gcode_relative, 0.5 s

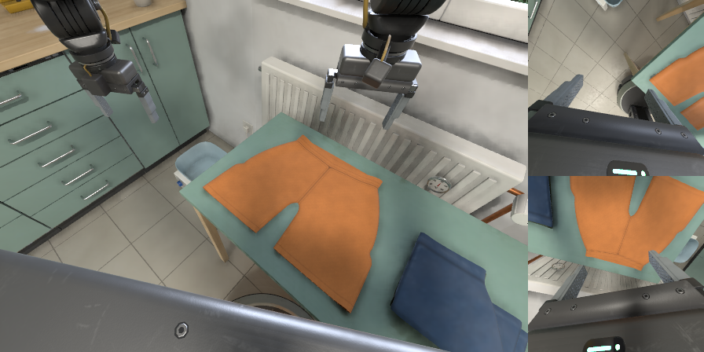R 495 -90 275, 0 0 -100, 0 100 0, 110. L 484 408 216, 0 0 -100, 0 -100 0, 110. Base. Camera 122 14 562, 57 11 -81, 19 -98 0

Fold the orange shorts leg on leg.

T1 G91 G1 X14.4 Y8.4 Z-15.4 A0.9 B0.4 C-11.2 S102.3
T2 G91 G1 X-0.6 Y-15.3 Z-7.6 A-1.8 B-1.5 C-9.8 S103.0
